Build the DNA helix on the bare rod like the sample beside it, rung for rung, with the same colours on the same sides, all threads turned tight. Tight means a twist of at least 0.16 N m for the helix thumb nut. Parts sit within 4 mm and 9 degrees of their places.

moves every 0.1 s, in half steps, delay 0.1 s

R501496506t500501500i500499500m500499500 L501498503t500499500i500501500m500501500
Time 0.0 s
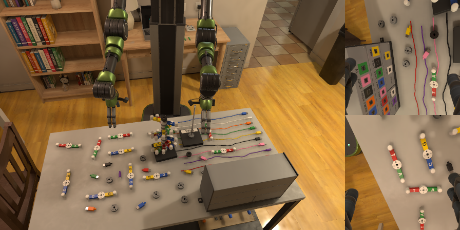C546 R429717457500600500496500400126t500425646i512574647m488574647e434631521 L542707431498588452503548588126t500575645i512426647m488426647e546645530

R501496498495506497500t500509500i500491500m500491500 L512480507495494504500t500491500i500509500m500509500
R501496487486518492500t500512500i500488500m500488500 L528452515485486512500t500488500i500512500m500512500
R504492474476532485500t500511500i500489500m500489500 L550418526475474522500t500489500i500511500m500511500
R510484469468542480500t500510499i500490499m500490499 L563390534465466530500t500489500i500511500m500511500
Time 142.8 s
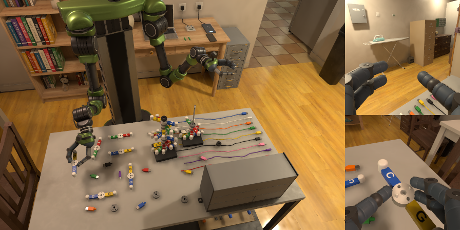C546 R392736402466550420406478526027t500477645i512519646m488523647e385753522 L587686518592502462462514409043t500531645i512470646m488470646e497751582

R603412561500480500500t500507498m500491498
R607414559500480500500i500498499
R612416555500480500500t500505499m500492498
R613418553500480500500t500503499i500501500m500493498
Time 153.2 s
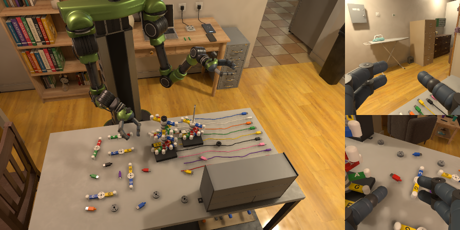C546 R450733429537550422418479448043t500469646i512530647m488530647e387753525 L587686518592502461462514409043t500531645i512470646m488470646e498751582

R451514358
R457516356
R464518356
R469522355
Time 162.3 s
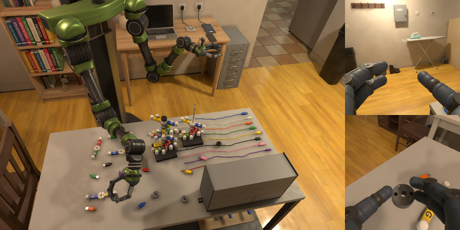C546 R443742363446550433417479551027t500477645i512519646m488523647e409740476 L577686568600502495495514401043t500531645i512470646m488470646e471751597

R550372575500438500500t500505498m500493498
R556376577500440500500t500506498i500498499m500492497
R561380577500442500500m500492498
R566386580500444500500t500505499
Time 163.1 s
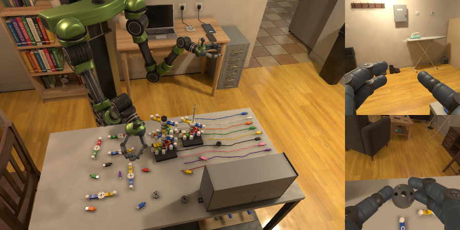C546 R466702390503549413404478484024t500479645i512516645m488523647e413738475 L577686568600502495495514401043t500531645i512470646m488470646e471751597

R588422598502446501500t500503499m500493498
R589434604502446501500t500502500i500503501m500494499
R590446609501448498500t500501500m500495499
R589460615500450500500t500502500
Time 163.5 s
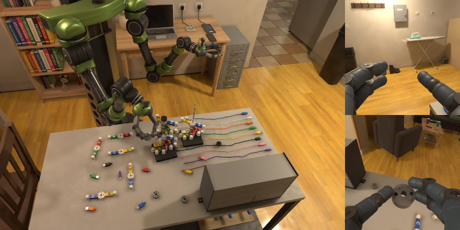C546 R482689408531549419414478454026t500478645i512517646m488523647e422733473 L577686568600502495495514401043t500531645i512470646m488470646e471751597

R588474620502454501500
R585488622502456501500i500501500
R583502626503458499500t500502500i500502500m500496499
R576514629501462498500
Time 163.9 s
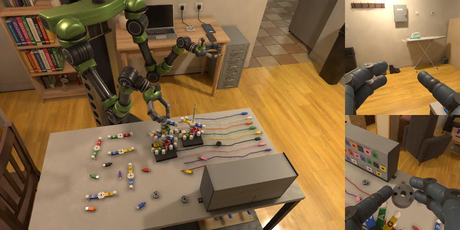C546 R498685429552550430430478432027t500477646i512519646m488523647e428731479 L577686568600502495495514401043t500531645i512470646m488470646e471751597

R572526631500464500500t500501499m500497499
R568534631500468500500i500501500
R562538625500472500500
R552534607501478498500t500504499i500499500m500495499
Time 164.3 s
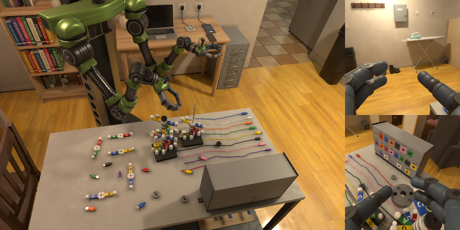C546 R511689452565550443446478419028t500476645i512520646m488523647e430735489 L577686568600502495495514401043t500531645i512470646m488470646e471751597

R539528582500484500500t500505499i500498500m500494499
R521516550500490500500t500506498i500497499
R507508523t500505499
Rt500504499m500494498
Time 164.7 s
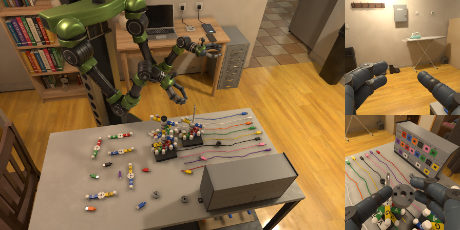C546 R518694466570550449453477415026t500478645i512518646m488523647e430737495 L577686568600502495495514401043t500531645i512470646m488470646e471751597

Rt500503500i500501500
Rt500502500
Rm500495499
hold
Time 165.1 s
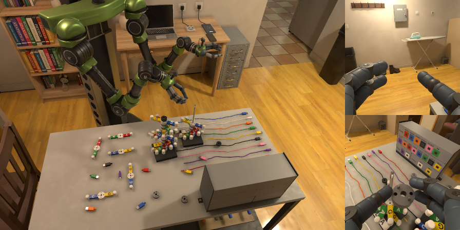C546 R518694466570550449453478414027t500477646i512518645m488523647e430737495 L577686568600502495495514401043t500531645i512470646m488470646e471751597

hold
R497498498
hold
hold
hold
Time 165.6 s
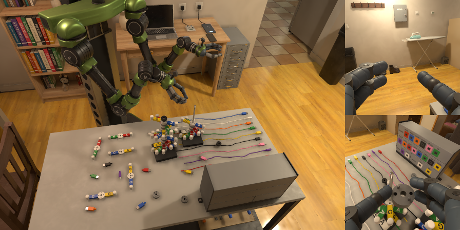C546 R518694466570550449453478414027t500477646i512519645m488523647e430737495 L577686568600502495495514401043t500531645i512470646m488470646e471751597

R525500494
R550500488
R570502485
R570502485
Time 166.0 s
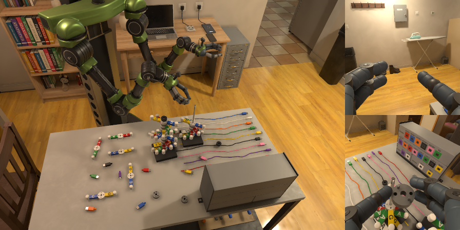C546 R525694464570550449453478414027t500477646i512519645m488523647e433734494 L577686568600502495495514401043t500531645i512470646m488470646e471751597

R554502489
R533500492501498498500
R514502497
R504506498
